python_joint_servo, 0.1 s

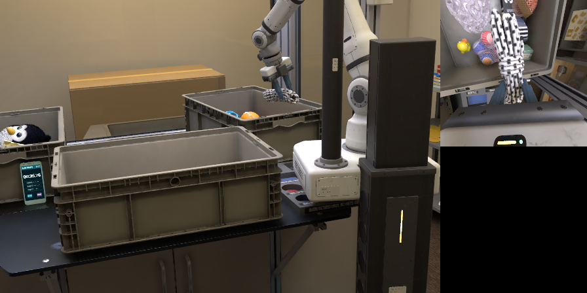R joints -33 21 111 -23 58 21, 479 188 263, 8 -34 -94, 42 -84 34, 33. Torso joints 561. Base. Camera -1403 472 626, 96 -2 -28, -3 -100 -5
arm.servo_j([-0.582, 0.366, 1.933, -0.400, 1.007, 0.373])
arm.gripper.move(0.033)
torso.move(0.561)
base.move(0.000, 0.000, 0.000)

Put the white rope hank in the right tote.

arm.servo_j([-0.446, 0.406, 1.848, -0.328, 0.965, 0.156])
arm.gripper.move(0.024)
